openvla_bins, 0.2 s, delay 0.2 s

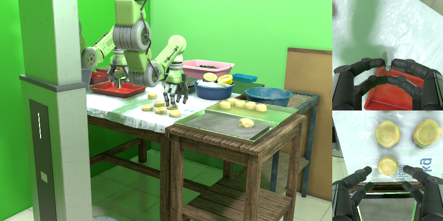R 45 -37 1761, 0 96 27, 59 -22 78, 61, tips 18 -39 147, 18 39 146, -18 39 146, -18 -39 146. L -236 -140 2002, -1 96 28, -98 -6 18, 13, tips 18 15 131, 18 -14 131, -18 -6 131, -18 5 131. Base. Camera 530, 1 -96 -28

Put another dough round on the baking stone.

128 128 128 128 128 129 124 128 128 128 128 128 128 128 128 128 128 128 128 128 128 128 128 128 128 0 128 128 128 128 128 128 128 128 128 128 128 128 128 128 128
